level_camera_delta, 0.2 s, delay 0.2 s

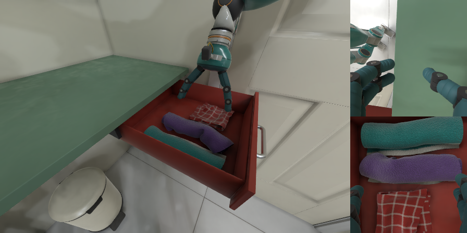R 87 196 314, -17 93 -33, -86 2 50, 126, tips 0 -75 146, 12 74 147, -12 75 147. L -351 80 -71, 8 100 -3, -89 8 44, 40, tips 0 29 145, 12 -28 146, -12 -28 147. Base. Head -28 40. Camera 1048, 0 64 77, 100 0 0

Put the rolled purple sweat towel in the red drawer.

R500501500507490504487t500512500i500488500m500487500 L500500500500500500501i500499500m500500500 B500500500
